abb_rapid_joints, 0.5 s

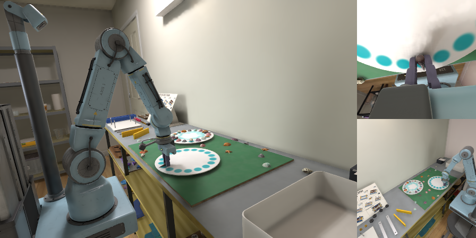R joints -10 17 -4 141 -5 26 1, 371 36 876, 0 -1 -100, -5 -100 1, 15. Torso joints 466. Camera 58 -699 1221, 46 86 -20, 87 -49 -9
MoveAbsJ [-10.2,17.2,-3.9,140.7,-4.6,25.9,1.0], vmax, fine, tool0;
g_MoveTo 15.3;
Set_torso [466.0];

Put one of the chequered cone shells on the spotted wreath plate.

MoveAbsJ [-10.1,17.2,-3.9,140.6,-4.6,25.9,0.9], vmax, fine, tool0;
g_MoveTo 30.3;
